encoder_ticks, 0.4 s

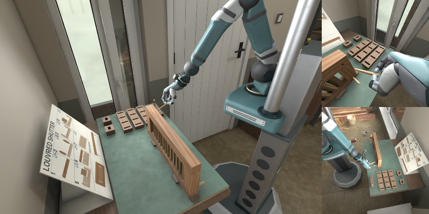R joints -44 18 132 -5 59, 375 358 158, -22 50 -84, 96 -2 -27, 0, tips 17 36 106, 19 55 108, 6 44 63. Torso joints 653. Base. Camera -226 881 649, 66 -53 -53, -65 -76 -5
1544,2258,3554,1991,2718,0,17,36,106,19,55,108,6,44,63,653,0,0,2048

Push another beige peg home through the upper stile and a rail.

1511,2238,3564,2045,2920,0,18,40,103,20,50,105,6,44,63,653,0,0,2048
